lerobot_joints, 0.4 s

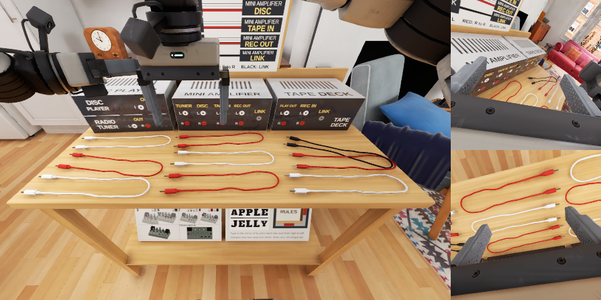R joints 117 2 -90 77 116 -97 77, 399 58 188, 0 0 -100, 0 100 0, 110. L joints 88 72 -79 108 -25 27 -45, 506 168 245, 50 -86 -7, -82 -50 28, 110. Torso joints 222. Base. Head -1 41. Camera 124 -1 344, 75 -1 -66, -2 -100 0
{"right_j1.pos": 116.9, "right_j2.pos": 2.3, "right_j3.pos": -89.5, "right_j4.pos": 77.0, "right_j5.pos": 116.0, "right_j6.pos": -97.3, "right_j7.pos": 76.5, "right_grip.pos": 100, "left_j1.pos": 87.6, "left_j2.pos": 72.0, "left_j3.pos": -78.8, "left_j4.pos": 108.1, "left_j5.pos": -25.2, "left_j6.pos": 26.7, "left_j7.pos": -45.2, "left_grip.pos": 100, "t1.pos": 222.3, "forward.pos": 0.0, "left.pos": 0.0, "turn_left.pos": 0.0, "pan.pos": -1.0, "tilt.pos": 41.0}

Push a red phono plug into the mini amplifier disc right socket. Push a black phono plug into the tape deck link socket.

{"right_j1.pos": 116.9, "right_j2.pos": 2.3, "right_j3.pos": -89.5, "right_j4.pos": 77.0, "right_j5.pos": 116.0, "right_j6.pos": -97.3, "right_j7.pos": 76.5, "right_grip.pos": 100, "left_j1.pos": 95.4, "left_j2.pos": 67.3, "left_j3.pos": -85.9, "left_j4.pos": 105.6, "left_j5.pos": -42.7, "left_j6.pos": 43.4, "left_j7.pos": -39.8, "left_grip.pos": 100, "t1.pos": 222.3, "forward.pos": -0.1, "left.pos": -0.1, "turn_left.pos": 0.0, "pan.pos": -0.8, "tilt.pos": 40.9}
